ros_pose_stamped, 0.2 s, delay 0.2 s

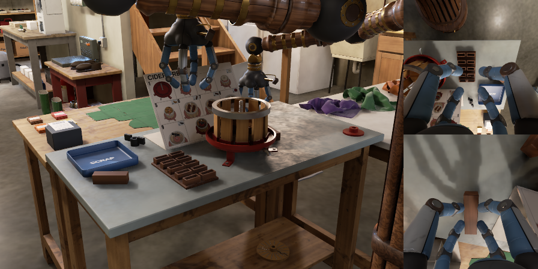R 833 -308 50, 0 -1 -100, 56 83 0, 46, tips 0 -33 178, 33 1 178, 1 33 177, -32 -1 178. L 497 305 328, -1 0 -100, -64 77 0, 56, tips 0 38 178, 38 0 179, 0 -38 178, -38 1 178. Camera -432 1005 605, 73 -58 -35, -63 -78 -1
right_pose: {position: {x: 0.8333, y: -0.3076, z: 0.0502}, orientation: {x: 0.291, y: 0.957, z: -0.003, w: 0.003}}
right_gripper: {position: 0.0462}
right_thumb: {thumb_x: 0.0000, thumb_y: -0.0327, thumb_z: 0.1779}
right_index: {index_x: 0.0334, index_y: 0.0010, index_z: 0.1778}
right_middle: {middle_x: 0.0011, middle_y: 0.0331, middle_z: 0.1772}
right_ring: {ring_x: -0.0321, ring_y: -0.0011, ring_z: 0.1778}
left_pose: {position: {x: 0.4975, y: 0.3047, z: 0.3280}, orientation: {x: 0.342, y: -0.940, z: -0.001, w: 0.004}}
left_gripper: {position: 0.0563}
left_thumb: {thumb_x: 0.0000, thumb_y: 0.0382, thumb_z: 0.1784}
left_index: {index_x: 0.0383, index_y: 0.0003, index_z: 0.1787}
left_middle: {middle_x: 0.0002, middle_y: -0.0378, middle_z: 0.1785}
left_ring: {ring_x: -0.0378, ring_y: 0.0006, ring_z: 0.1782}

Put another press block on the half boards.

right_pose: {position: {x: 0.7719, y: -0.3043, z: 0.1116}, orientation: {x: 0.308, y: 0.951, z: -0.020, w: 0.004}}
right_gripper: {position: 0.0313}
right_thumb: {thumb_x: 0.0000, thumb_y: -0.0285, thumb_z: 0.1761}
right_index: {index_x: 0.0263, index_y: -0.0011, index_z: 0.1749}
right_middle: {middle_x: -0.0008, middle_y: 0.0280, middle_z: 0.1762}
right_ring: {ring_x: -0.0273, ring_y: 0.0010, ring_z: 0.1757}
left_pose: {position: {x: 0.4968, y: 0.3047, z: 0.3283}, orientation: {x: 0.342, y: -0.940, z: -0.001, w: 0.004}}
left_gripper: {position: 0.0562}
left_thumb: {thumb_x: 0.0000, thumb_y: 0.0375, thumb_z: 0.1785}
left_index: {index_x: 0.0384, index_y: 0.0004, index_z: 0.1786}
left_middle: {middle_x: 0.0001, middle_y: -0.0370, middle_z: 0.1785}
left_ring: {ring_x: -0.0379, ring_y: 0.0006, ring_z: 0.1782}
